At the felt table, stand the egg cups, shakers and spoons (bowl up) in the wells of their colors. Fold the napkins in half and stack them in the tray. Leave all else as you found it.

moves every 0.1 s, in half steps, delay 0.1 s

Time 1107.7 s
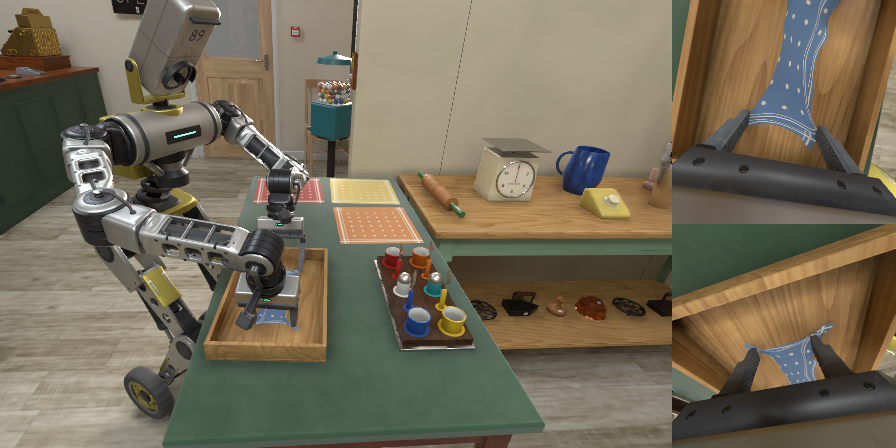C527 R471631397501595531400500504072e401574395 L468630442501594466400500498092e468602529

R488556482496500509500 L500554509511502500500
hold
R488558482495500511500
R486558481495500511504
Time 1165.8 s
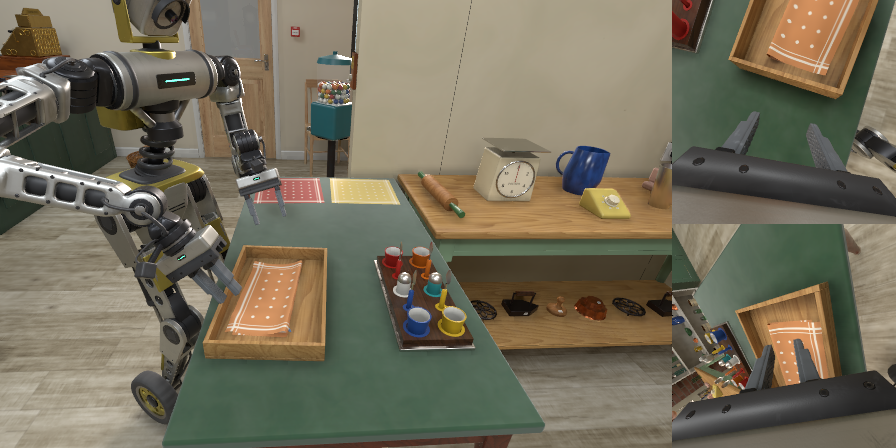C527 R453609390559580496420560505028e353542383 L458614479531588465405527482066e423601558

R516496524499498493500 L515510572500480526500
R517498527499496493503 L514510574499480523509
R517498531501496494500 L514510578502484520500
R517496531501498494500 L512512584505490518506
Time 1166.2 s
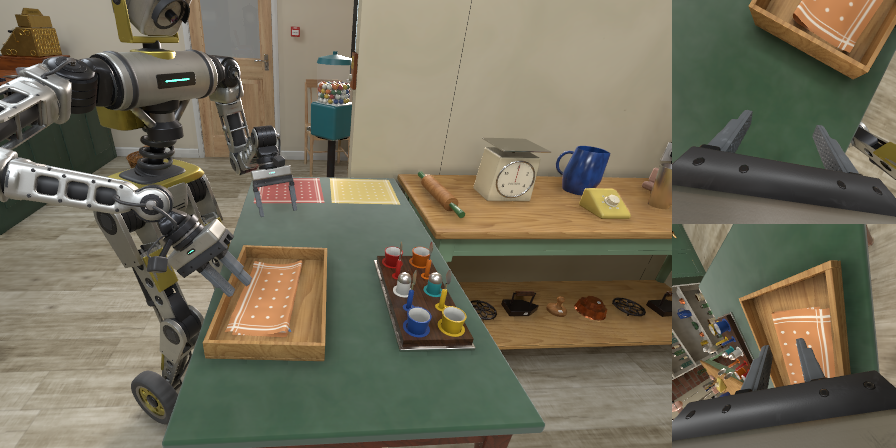C527 R456608396563577497423563504035e355544383 L461616494520593468406509468085e420601567

R518496529501498494500 L508512586508500512500
R519496532501498494505 L506514587509508508505
R519496532499498493500 L503514589511514505500
R519498532499496493503 L503514589512516503505
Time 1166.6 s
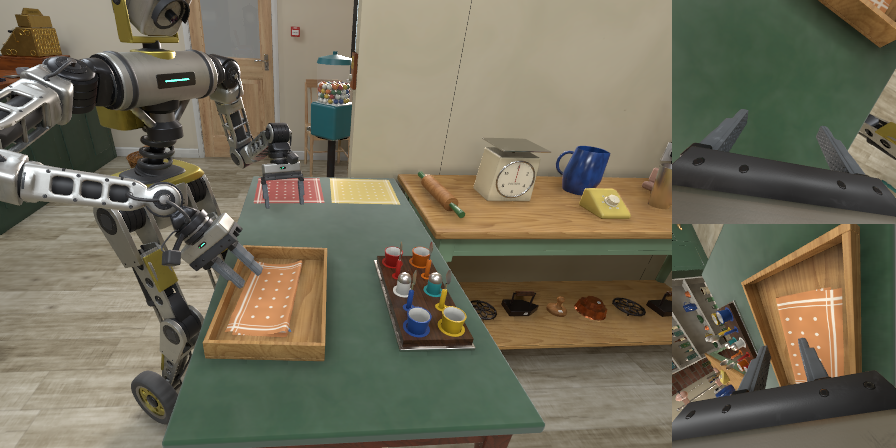C527 R460608403567574499426567503040e357546383 L463619513510596473406501467096e418598579

R519496532501496494500 L503512589512516503500
R518496534501496494504 L503512589512514503504
R522496540500496491500e520512504 L501514588512514503500
R528494547500496489506 L501516588512516503503
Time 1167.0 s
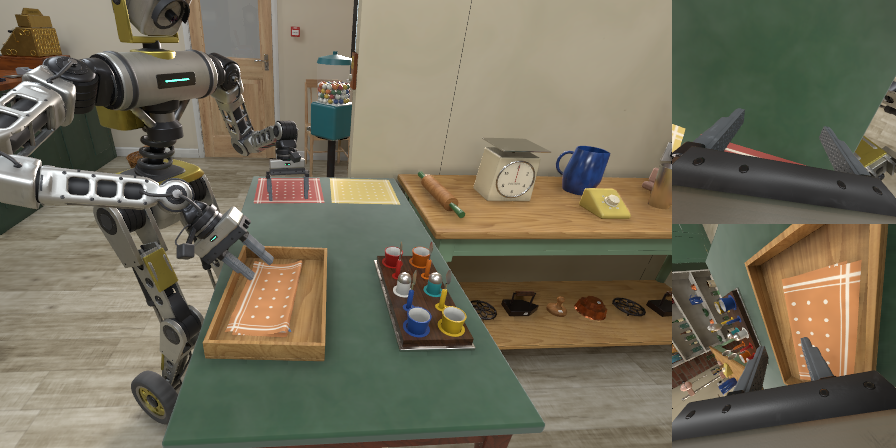C527 R464607410570571500429570500047e361549384 L464621532505598480403501478105e416591595

R535492559499496487500 L501522583510514502500e473462547
R540492570500494485505 L500528574508512501500
R537492566500494485500 L499528552506508501500
R532494557499494487500 L499524532504504500500
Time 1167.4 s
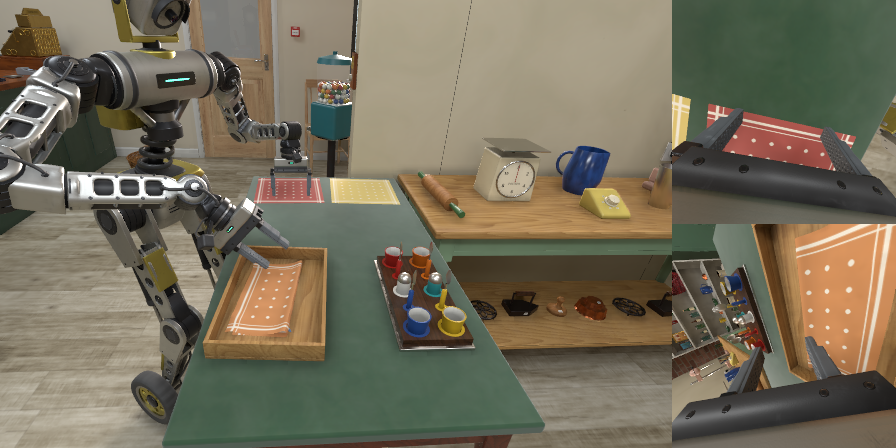C527 R471605422577564503436577498058e367555387 L464626549502599486401500488108e410582605

R525496543500496489500 L499518522502502501500
R518496529501498494500 L500512515
R509498515 L499506506
R502500505501500498503
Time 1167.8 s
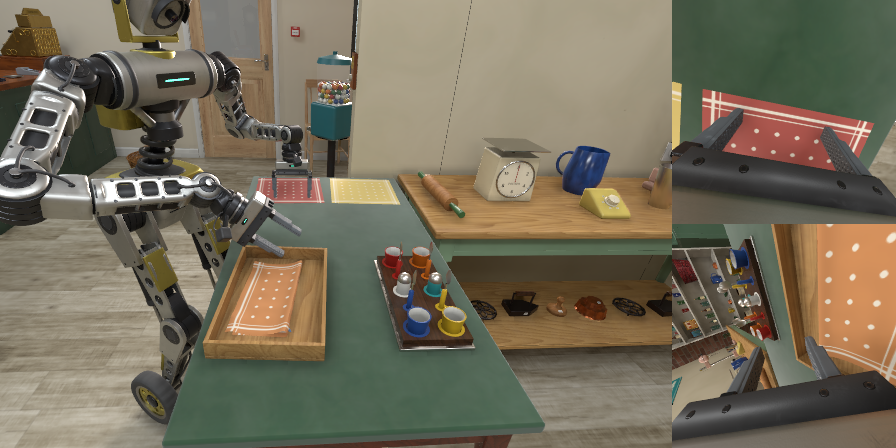C527 R477604432581558505442582496058e373561390 L464630555501599488400500490108e408580608

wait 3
L500500500
hold
hold
L500504500
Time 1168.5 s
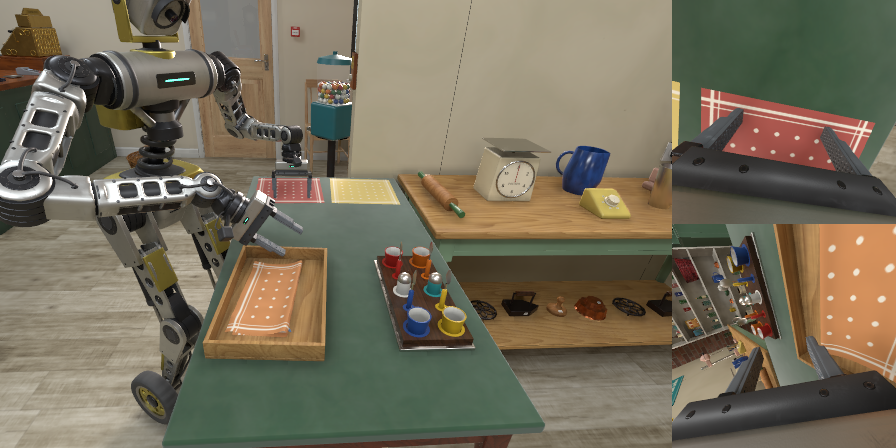C527 R477604433582557506443582496061e373561390 L463630555501599488400500490108e407580608

L500508500
L500508500
L500506500
L500504500
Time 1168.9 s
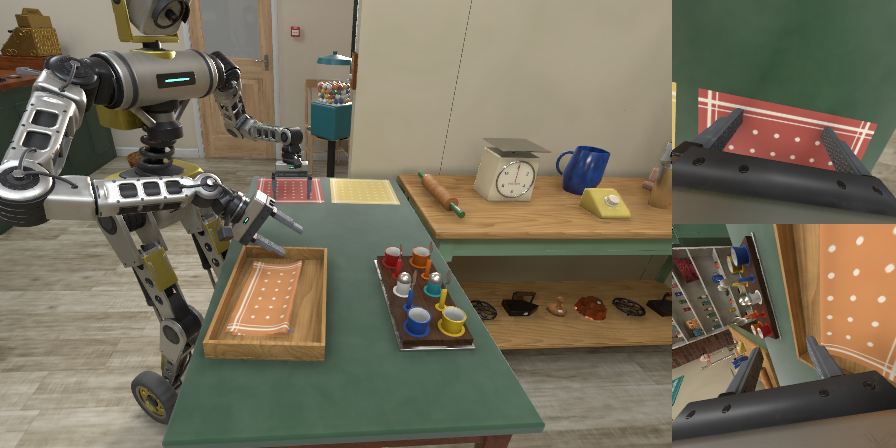C527 R477604433582557506443582496061e373561390 L463632555501599488400500490108e407580608

hold
hold
L500502500
hold
hold
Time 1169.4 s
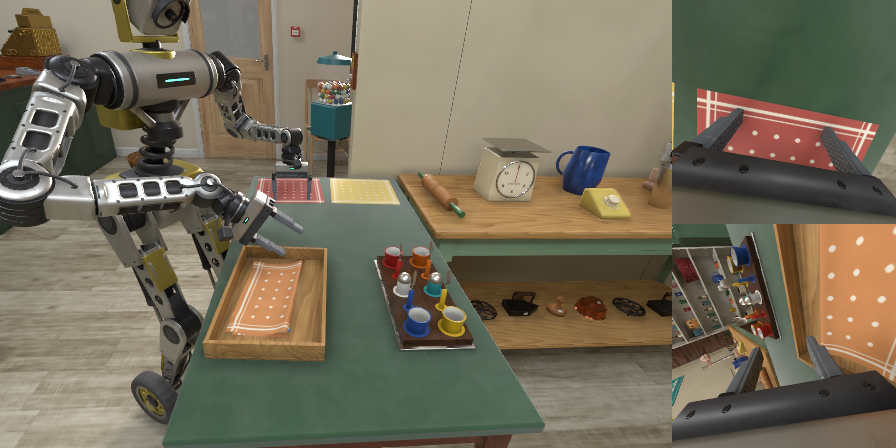C527 R477604433582557506443582496061e373561390 L463632555501599488400500490108e407580608

L501502498
L501502494
L498502488
L497502481500502500500
L497502477
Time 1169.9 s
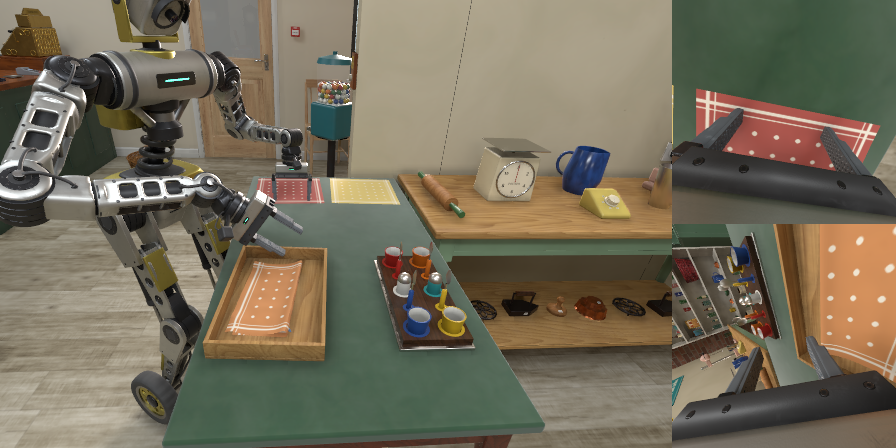C527 R477604433582557506443582496061e373561390 L463633554501599488400500490108e408581607

L497502472
L496504468
L496504463
L496502463
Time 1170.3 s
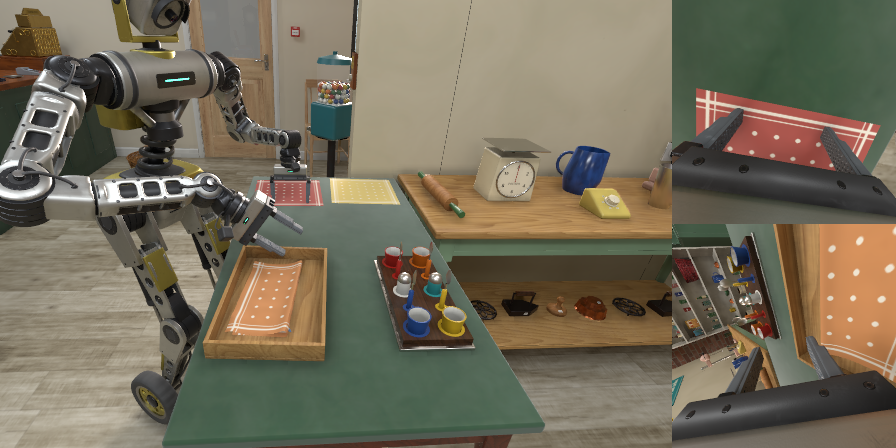C527 R477604433582557505443582496061e373561390 L463633548501599488400500491108e410583604

L496504463
L496504463
L496504463
L496504463
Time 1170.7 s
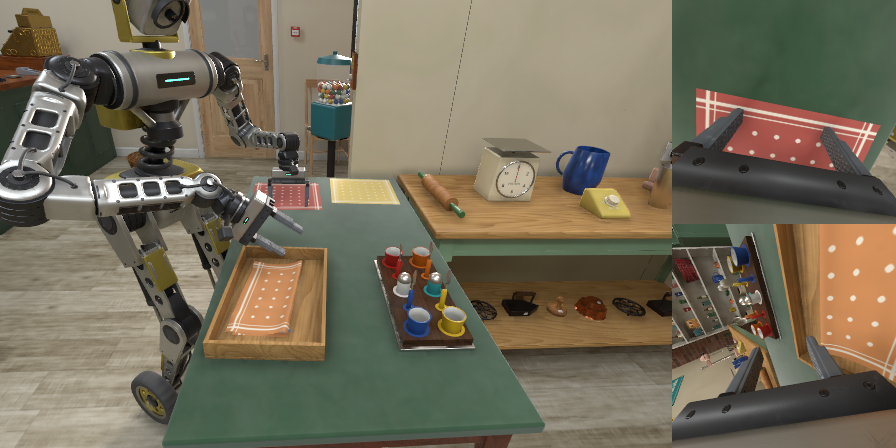C527 R477604433582557505443582496061e373561390 L462633541501599488400500491108e413587600

L496504463
L496504463
L496504463
L496504463
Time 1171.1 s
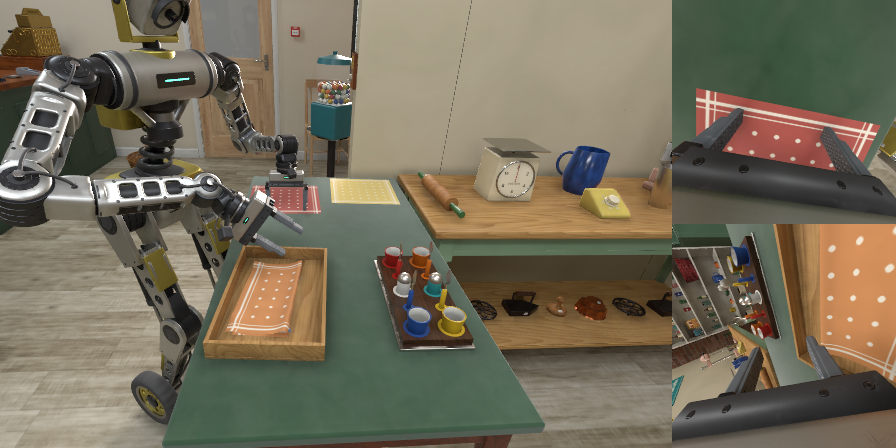C527 R477604433582557506443582496061e373561390 L461632533501599488400500491108e416590594

L496504463
L496504463
L496502463
L496502463
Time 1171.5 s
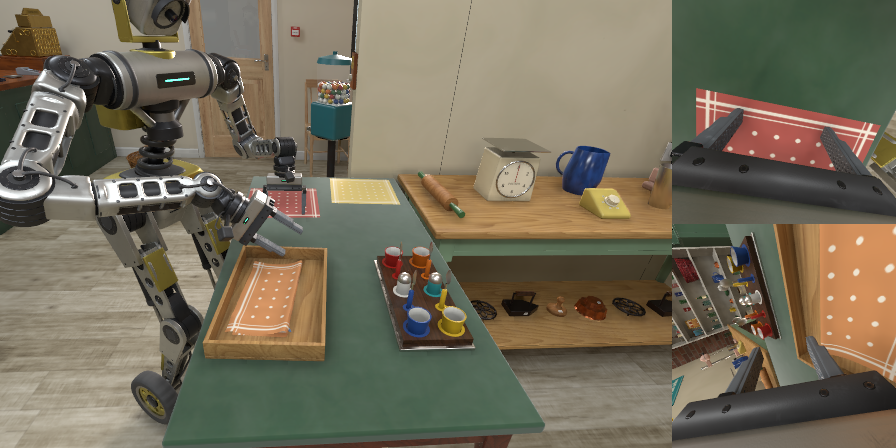C527 R477604433582557506443582496061e373561390 L461632525501599488400500491108e418594588

L496504463
L496504463500502500500
L496504463
L496502463
